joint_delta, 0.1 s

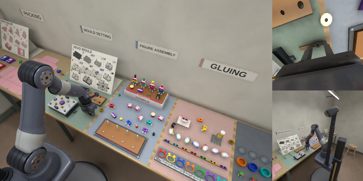R joints -3 43 101 0 37 5, 462 24 822, 0 0 -100, -3 -100 0, 40. Torso joints 491. Base. Camera 48 -525 1736, 61 29 -74, 43 -90 0

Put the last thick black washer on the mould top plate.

R500501499499500500460 B500500500
